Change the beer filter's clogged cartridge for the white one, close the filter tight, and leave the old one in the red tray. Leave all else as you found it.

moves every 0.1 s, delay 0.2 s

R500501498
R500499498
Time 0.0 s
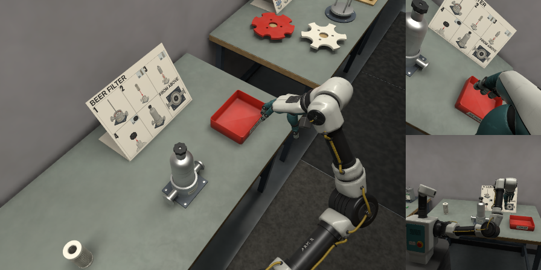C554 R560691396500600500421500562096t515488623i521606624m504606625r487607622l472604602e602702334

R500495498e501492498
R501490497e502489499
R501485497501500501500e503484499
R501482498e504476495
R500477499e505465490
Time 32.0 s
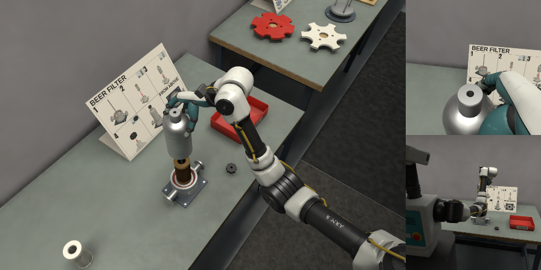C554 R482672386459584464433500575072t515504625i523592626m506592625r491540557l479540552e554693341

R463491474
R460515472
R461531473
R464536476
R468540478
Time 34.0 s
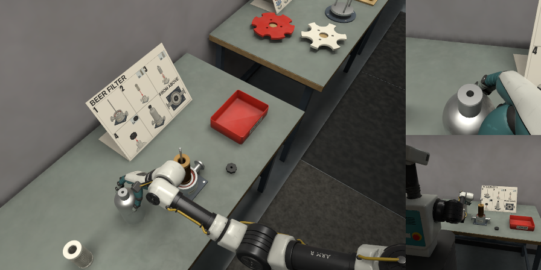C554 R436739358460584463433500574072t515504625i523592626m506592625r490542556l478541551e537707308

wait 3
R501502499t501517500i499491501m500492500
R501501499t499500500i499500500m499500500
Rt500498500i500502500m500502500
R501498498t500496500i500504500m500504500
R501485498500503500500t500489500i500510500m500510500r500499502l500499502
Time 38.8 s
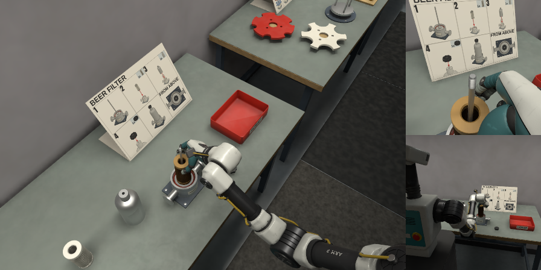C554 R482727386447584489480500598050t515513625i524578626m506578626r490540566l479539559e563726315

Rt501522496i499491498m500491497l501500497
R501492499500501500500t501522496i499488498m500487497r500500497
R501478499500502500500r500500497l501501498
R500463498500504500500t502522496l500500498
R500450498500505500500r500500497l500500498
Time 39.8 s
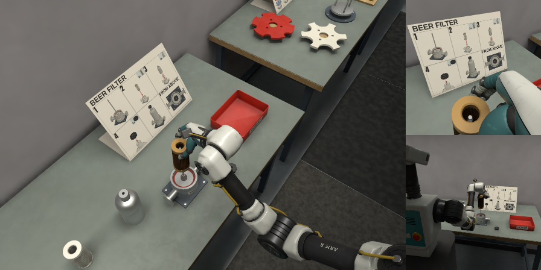C554 R482701386446584493487500599048t515515624i524578625m506578625r490540559l479540553e552716319

R500443498r500501499l500501499
R506452505
R517470518
R528488531r499501499
R534505539
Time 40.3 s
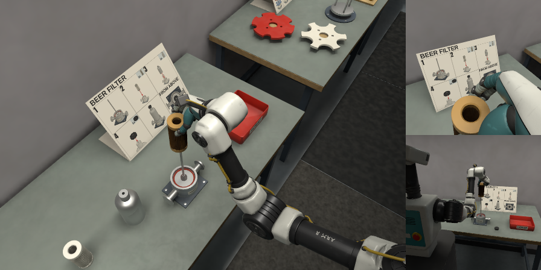C554 R483671387446584494488500599048t516515624i524578625m506578625r490541557l478541551e542697327

R535516540
R534519539
R533521537
R533523537500501500500
R534525538500502500500
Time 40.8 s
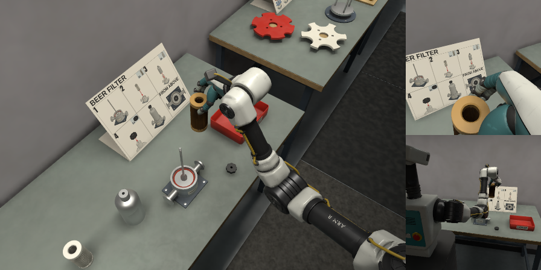C554 R500673407446584493487500599048t516515624i524578625m506578625r490542556l478542551e560696344

R533525537500503500500
R532528535501507500500
R530529532501512500500
R529530531501516500500
R528531529500519500500
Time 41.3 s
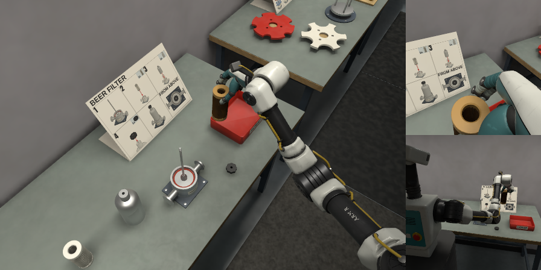C554 R517687428446584496493500600048t516515624i524578625m506578625r490542556l478542551e581698351

R527534528500519500500
R525537527501517500500
R523540524501513500500
R519543519501508500500
R513537513501504500500
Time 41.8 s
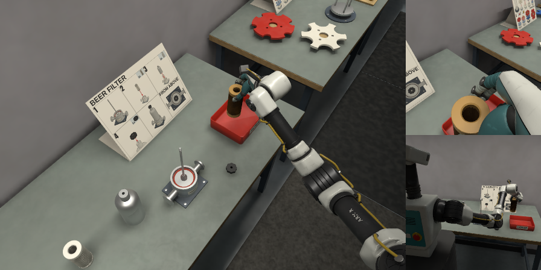C554 R532705446447584513524500597048t516515624i524578625m506578625r490542556l478542551e587702351

R507530506
R502518501
R501508498
hold
hold
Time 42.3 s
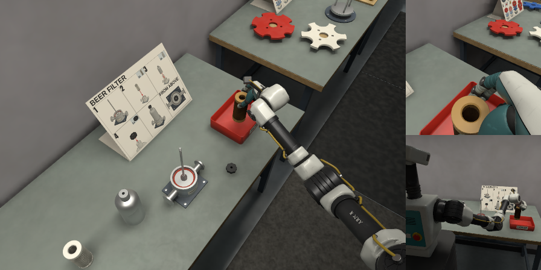C554 R538723453448584517531500595048t516515624i524578625m506578625r490542556l478542551e589705349

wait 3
R500499498
hold
R500499498
hold
hold
R499518500499500499500
R498537501497500497500
R498540500
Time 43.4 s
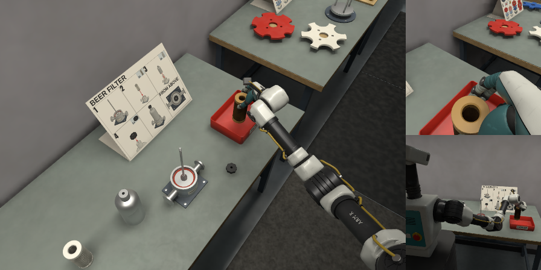C554 R538723453448584517531500595048t516515624i524578625m506578625r490542556l478542551e589705349

R500531499
R501522498
R501514498
R500508498
R501506498
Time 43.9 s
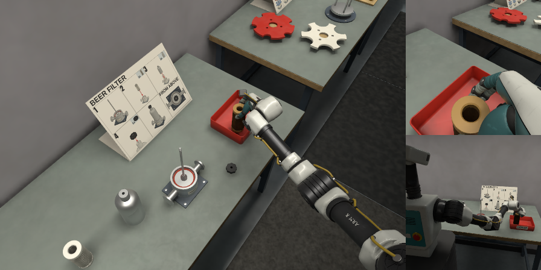C554 R537741454451586515531502595048t516515624i524578625m506578625r490542556l478542551e584706347

hold
hold
hold
R500499498t501512499i500495500m500494499
Rt499500500i500499500m500499500
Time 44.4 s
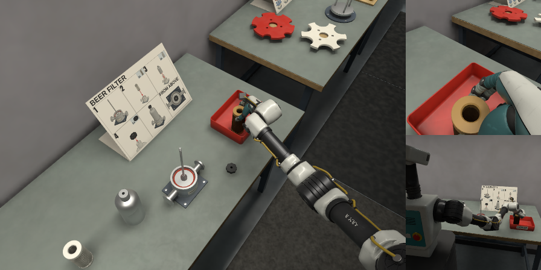C554 R537744454451586515531502595048t516515624i524578625m506578625r490542556l478542551e584707347

R500498498t500498500i500502500m500502500
R500495498t500496500i500504500m500504500
R501484499501498500500t501491500i500511500m500511500r500499502l500499501
R499472498502495500500t500488500i500512500m500512500r501497503l500498504
R493463495501489500500t500492500r500499506l500499503
R484460491500485500500m500503500r500499504l501499506
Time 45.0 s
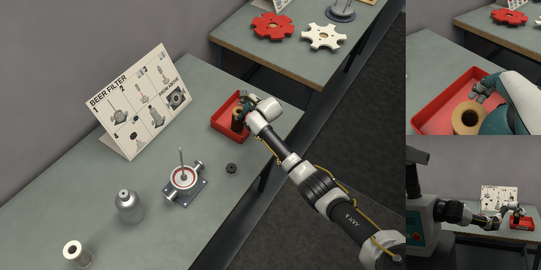C554 R537739454450586515529501596063t516507625i524586625m506586626r490541557l478541552e584706347

R472467486500482500500r500500503
R463476481500481500500r500500502l501499504
R459483477500480500500r500500502
R459486474500481501500r500500502
R458488472500483501500r500500502
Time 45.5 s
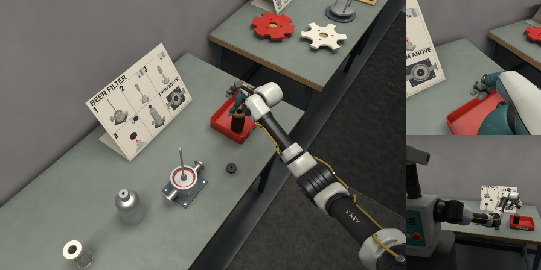C554 R523722447448586500499500600075t515501625i524592625m506592625r490540563l479539559e583702350

R457489470500485500500r500500502
R457490467500489500500
R457491465500493501500
R458492464500495501500
R458492463499494501500
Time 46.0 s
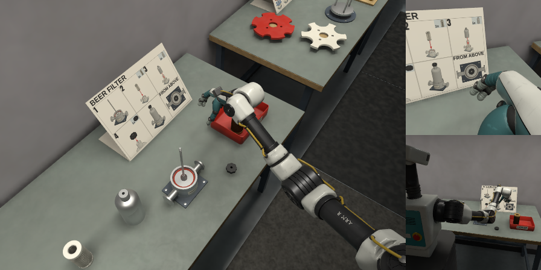C554 R500716431450585486473500596075t515501625i524592625m506592625r490540566l479539559e571700347

R460494463499490500500
R461495462500485500500
R463495462500482501500
R465496462500482501500
R464496460500483501500
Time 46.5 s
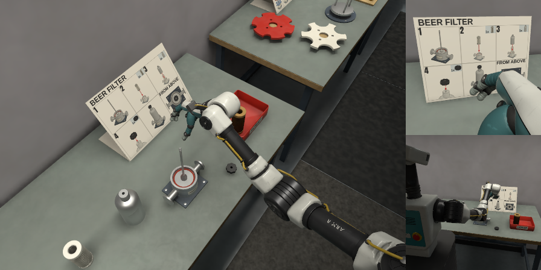C554 R478712411453585476455500589075t515501625i524592625m506592625r490540566l479539559e558701339

R465499458499486500500
R465499456500491500500
R467501455
R470503453500501501500
R471506451499504501500
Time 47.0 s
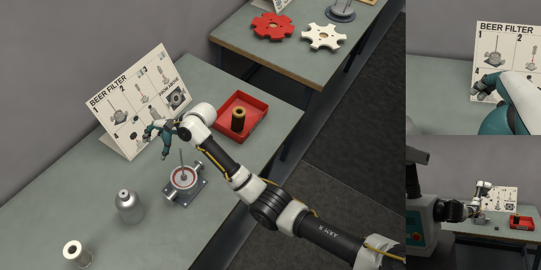C554 R459711389460585465434500575075t515501625i524592625m506592625r490540566l479539559e547698332

R474513454499505500500
R479519460500504500500
R489514476
R497505491
hold
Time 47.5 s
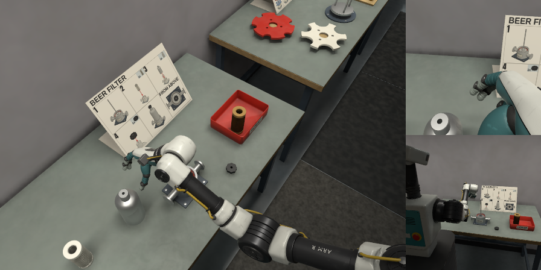C554 R445717366457584467439500579075t515501625i524592625m506592626r490540566l479539559e538705314

hold
hold
hold
R500501499
hold
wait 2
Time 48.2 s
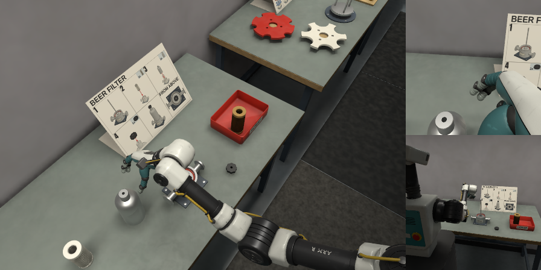C554 R444718366457584467439500579075t515501625i524592625m506592626r490540566l479539559e538706312

B501504501
B503514503
B505528506
B508541509
B510551511
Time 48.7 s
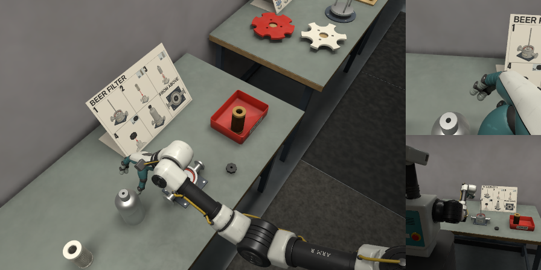C554 R442717363457584467439500579075t515501625i524592625m506592626r490540566l479539559e536706310

R497502498 B511556512
B511557512
B510552512
B509544510
B506533508
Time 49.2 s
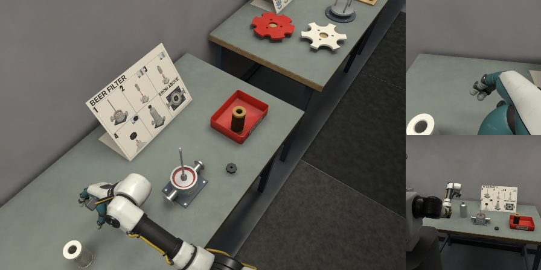C554 R415718335459584465435500576075t515501625i524592625m506592626r490540566l479539559e513706289

B503519504
hold
hold
hold
hold
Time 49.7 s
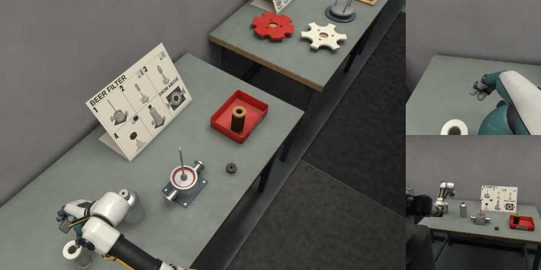C554 R405718324460584464434500575075t515501625i524592625m506592626r490540566l479539559e502706277

hold
hold
hold
hold
hold
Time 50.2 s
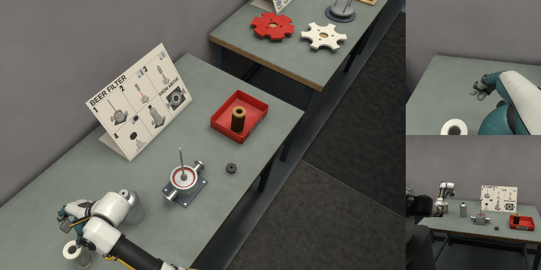C554 R405718324460584464434500575075t515501625i524592625m506592626r490540566l479539559e502706277

hold
R491513489
R483527482
R485540483
R493545491
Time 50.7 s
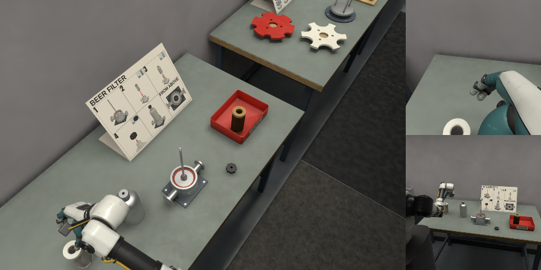C554 R403721321460584464434500575075t515501625i524592625m506592626r490540566l479539559e501706276

R498542496
R500532499500500501500
R501523499
R501516499
R501508499
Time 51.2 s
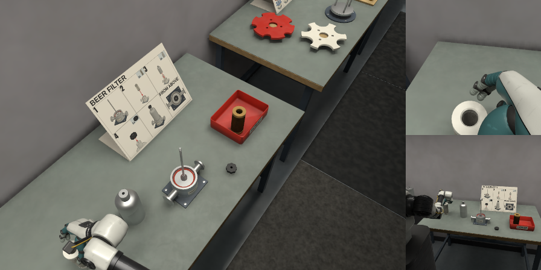C554 R400742318459584464433500575075t515501625i524592625m506592626r490540566l479539559e502708272

hold
hold
hold
Rt500505500i500493500m500494500
Rt500511500i500487500m500488500
Rt500511500i500488500m500488500
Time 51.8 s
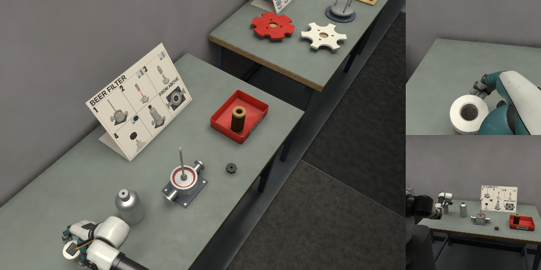C554 R400745318459584464434500575075t515501625i524591625m506591626r490540566l479539559e503709273

Rt500510500i500488500m500488500
Rt500510500i500489500m500489500
Rt500499500i499500500m500499500
Rt500509499i499499499m500498498r500501499l500500499
Rt501518498i499495499m500495498r500500497l500500497
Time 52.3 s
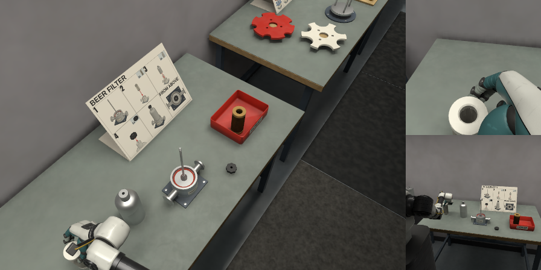C554 R400744318459584464434500575050t515511625i524576626m507577626r490540566l479539559e503709273

R500498499t501523496i499491498m499491497l501500497
R500487499500501500500t501521497i499490499r500500497
R502473499500503500500t501522496i499487498m500487497r500500497l501501497
R512462502500504500500m500487497
R524459505500505500500r500500497
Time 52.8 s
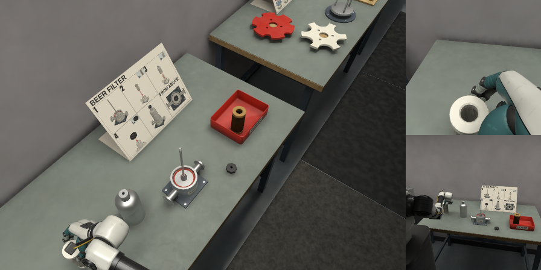C554 R400741319459584464435500576049t515514624i523577625m506578625r490540562l479539556e503709272

R533460510500504500500r500500497l500500498
R537463514
R539466517
R540468518500500500500t502523496r500501498l500501499
R540468519
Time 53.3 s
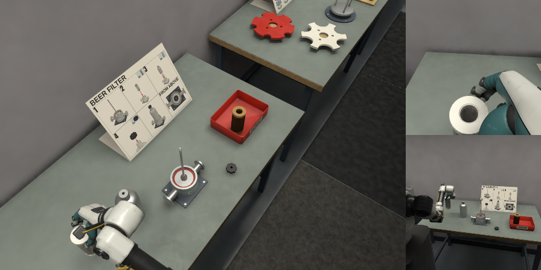C554 R414720324456584467440500580048t515513624i524576625m506577625r490540558l479540553e507714273

R539469520
R539469523r499501499l500501499
R539469525
R538470525
R537471526r500502499
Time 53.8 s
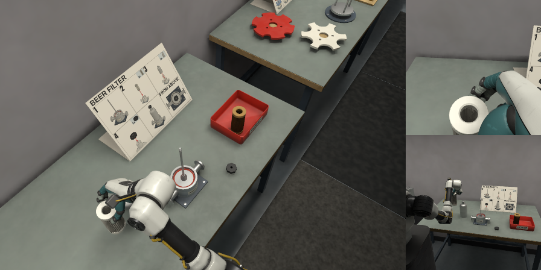C554 R436703336456584467440500580048t515513624i524576625m506577625r490541557l478541551e517715287

R536472528
R536472530
R536473530
R535473531
R534474533
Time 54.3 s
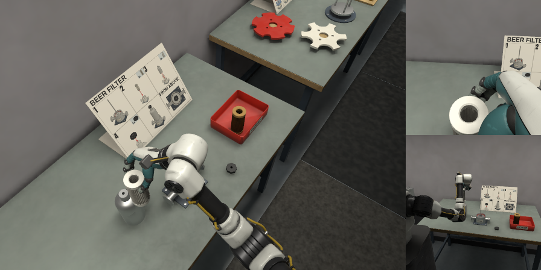C554 R455688352456584467440500580048t515513624i524576625m506577625r490543556l478542551e532708308

R533476535
R532478537
R531479538501501500500
R528484538
R524490535
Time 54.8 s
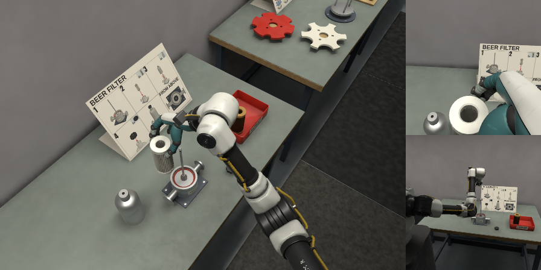C554 R473675371456584467440500580048t515513624i524576625m506577625r490543556l478542551e548693323

R517499526
R510506516
R504506507
hold
hold
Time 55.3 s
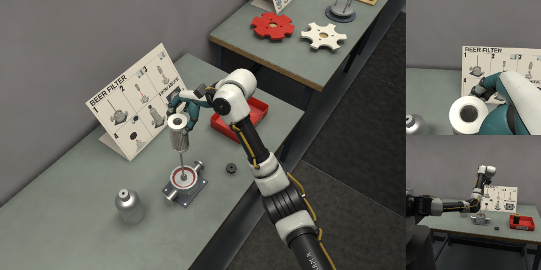C554 R483673386456584467440500580048t515513624i524576625m506577625r490543556l478542551e551684327

R500500498
R500501499
R498509499499500499500
R497520499
R497534499500500499500
R500543499
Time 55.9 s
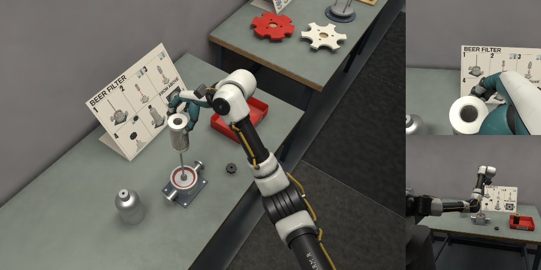C554 R483674387457584467440500580048t515513624i524576625m506577625r490543556l478542551e551684327

R501550498
R501553498
R500554498
R500554498
R500547498
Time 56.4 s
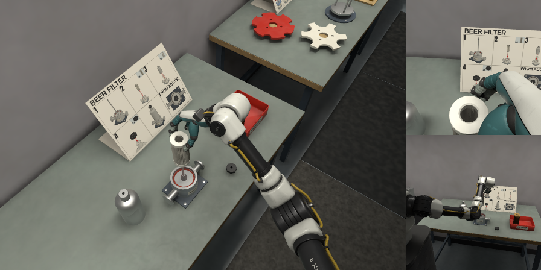C554 R482698387457584467440501580048t515513624i524576625m506577625r490543556l478542551e560695324

R500540499
R500531499
R500523499
R500516499
R500510499
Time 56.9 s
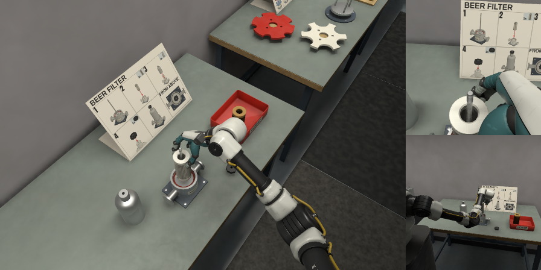C554 R482722387457584467440501580048t515513624i524576625m506577625r490543556l478542551e564704320

R500506498
R500504498
R500502499
hold
hold
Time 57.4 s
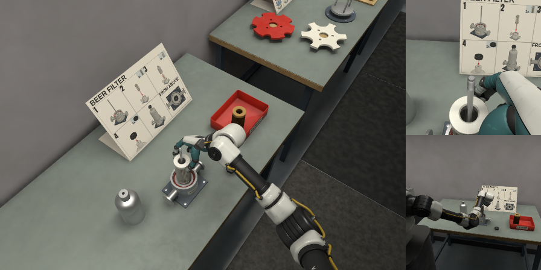C554 R482727386457584467440501580048t515513624i524576625m506577625r490543556l478542551e564705318

hold
Rt501512499i499494499m500494499
R500499499t501500500i500499500m500499500
R500498499t500498500i500502500m500502500
R500496498t500496500i500504500m500504500
R500486498t500491500i500512500m500512500r500499502l500499501
R500475499501500500500t500480499i500523500m500522500r500497503l501497503
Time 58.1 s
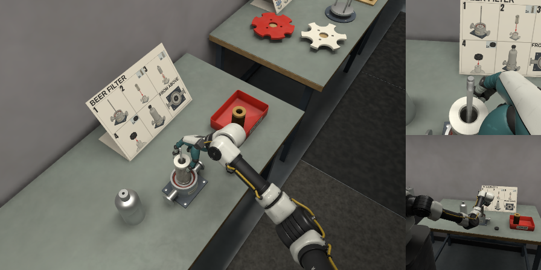C554 R482727387457584467440501580052t515511624i524578625m506579626r490543556l478542551e564705318

R500461499t500482499i500519500m500521499r500498506l501498505
R500454498t500489499m500513499r500499504
R500450498i500504500l500500502
R498449498r500500502l500500502
R491451494
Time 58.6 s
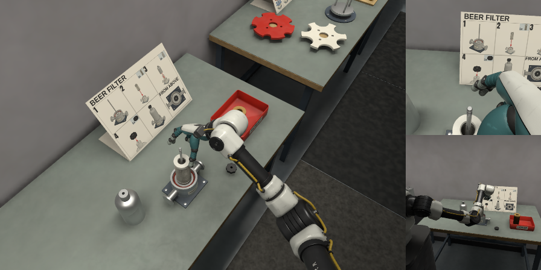C554 R482709386457584468441500580096t515490624i524601625m506603625r490541561l479539556e563700321

R483459488r500500502
R471475480r500500502l500500502
R461491475r500500502
R458506473500500501500r500500502
R459515473
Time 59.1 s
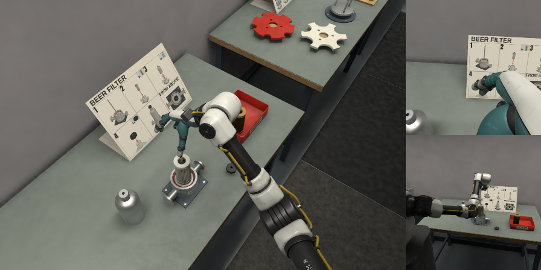C554 R473688381457584468440500580096t515490624i524603625m506603625r490540564l478539558e551694323

R461522474l501500501
R463526475
R468527478
R474524481
R485514488500500500500
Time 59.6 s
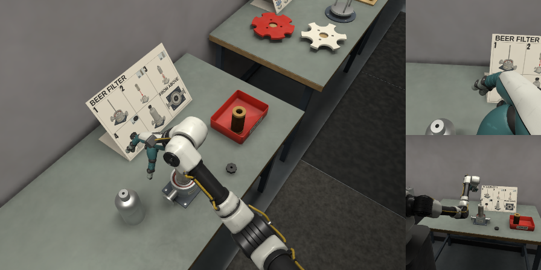C554 R452698367456584468440500580096t515490624i524603625m506603625r490541566l479539560e533702313

R496505495
hold
hold
R486510490
R473522482
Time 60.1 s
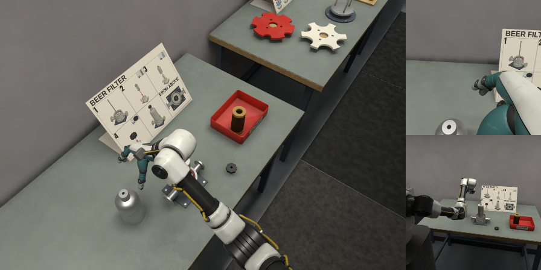C554 R446703364457584468440500580096t515490624i524603625m506603625r490541566l479539560e529705308

R474537483
R486546490
R495553495
R500552498
R501545499
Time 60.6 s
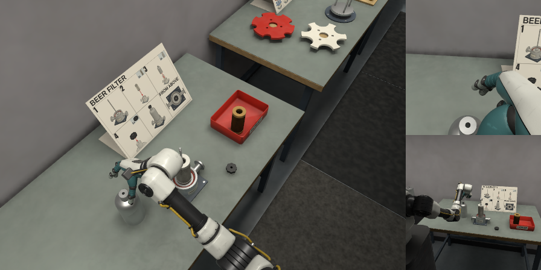C554 R437720358457584467440500580096t515490624i524603625m506603625r490541566l479539560e524710301

R501535498
R500525498
R500517499
R501508499
hold
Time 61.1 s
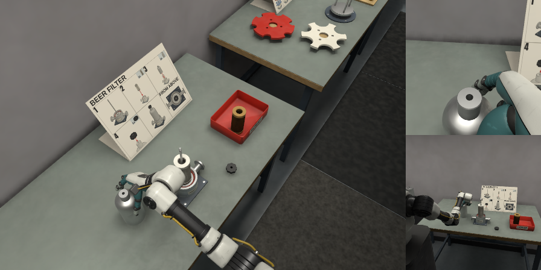C554 R437740358457584467440500580096t515490624i524603625m506603625r490541566l479539560e527716297

hold
R500500499
Rt500508500i500494500m500493500
Rt500514500i500487500m500487500
Rt500513500i500488500m500487500
Rt500513500i500489500m500488500
